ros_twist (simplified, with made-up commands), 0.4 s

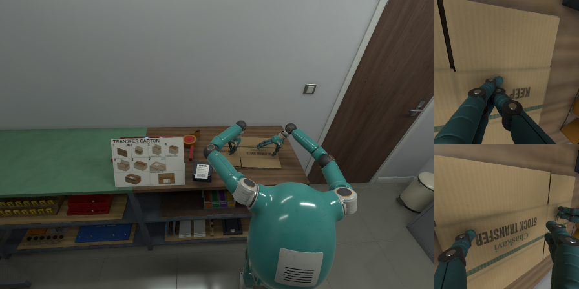R 597 58 63, -4 51 -86, -7 86 51, 120, tips 0 -63 149, 12 74 147, -12 74 147. L 581 323 43, -1 25 -97, -7 97 25, 0, tips 0 -23 143, 12 -14 155, -12 -13 155. Base. Camera -613 346 1135, 75 4 -66, 9 -100 4

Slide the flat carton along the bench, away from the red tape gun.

right_twist: {linear: {x: 0.039, y: -0.138, z: 0.000}, angular: {x: 0.00, y: -0.01, z: 0.16}}
right_gripper: {position: 0.126}
right_thumb: {thumb_x: 0.000, thumb_y: -0.020, thumb_z: -0.012}
right_index: {index_x: 0.000, index_y: 0.000, index_z: 0.000}
right_middle: {middle_x: 0.000, middle_y: 0.000, middle_z: 0.000}
left_twist: {linear: {x: -0.001, y: -0.141, z: 0.000}, angular: {x: 0.00, y: -0.02, z: 0.15}}
left_gripper: {position: 0.000}
left_thumb: {thumb_x: 0.000, thumb_y: -0.002, thumb_z: 0.001}
left_index: {index_x: 0.000, index_y: 0.008, index_z: 0.001}
left_middle: {middle_x: 0.000, middle_y: -0.027, middle_z: 0.008}
cmd_vel: {linear: {x: 0.000, y: -0.001}, angular: {z: -0.002}}
